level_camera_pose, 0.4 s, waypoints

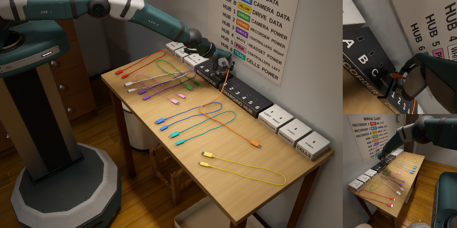R 186 841 1124, 26 92 -28, 84 -8 54, 1, tips 18 35 106, 19 58 107, 6 45 63. Base. Camera 897, -3 68 73, 100 5 0
R546710531526592472584492554001t500500500i500500500m500500500 B500500500

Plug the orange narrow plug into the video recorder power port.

R546712531526593474585490552000t502516491i503485491
